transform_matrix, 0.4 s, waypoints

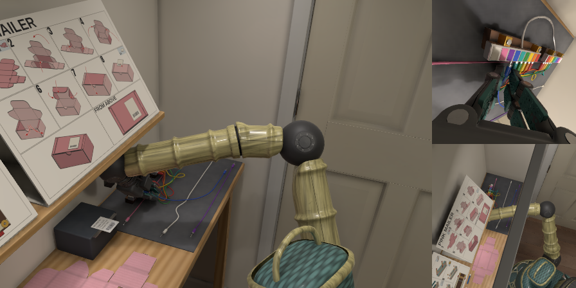R 702 -130 36, 19 -62 -76, 36 -68 64, 13. Base. Camera -118 454 763, 60 -64 -48, -70 -71 6
matrix: 0.914 0.358 0.189 0.702 0.394 -0.679 -0.620 -0.130 -0.094 0.641 -0.762 0.036; gripper: 0.013
base: 0.000 0.000 0.000

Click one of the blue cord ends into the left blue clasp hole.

matrix: 0.914 0.357 0.191 0.687 0.395 -0.678 -0.619 -0.139 -0.092 0.642 -0.761 0.036
